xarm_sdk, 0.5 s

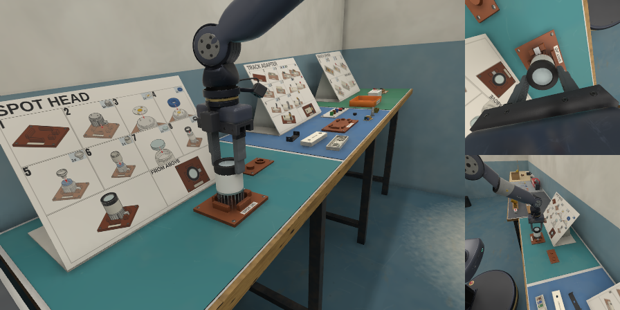R 556 202 99, 1 0 -100, -100 4 -1, 58. Base. Camera 188 565 308, 65 -67 -35, -74 -67 -8
arm.set_servo_cartesian([555.7, 202.0, 99.4, -179.4, 0.1, -92.6])
arm.set_gripper_position(452)
base.move(0.0, 0.0, 0.0)

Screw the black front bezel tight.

arm.set_servo_cartesian([555.1, 202.0, 98.3, -179.8, 0.2, -155.6])
arm.set_gripper_position(378)
base.move(0.0, -0.2, 0.0)
